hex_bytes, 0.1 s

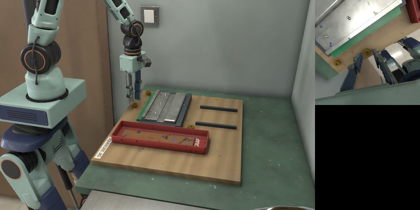R -95 578 1249, 0 100 1, -51 1 -86, 37. Base. Camera 644, 0 44 90, 100 0 0

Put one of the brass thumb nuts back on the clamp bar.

800802829800800800BA8800800800
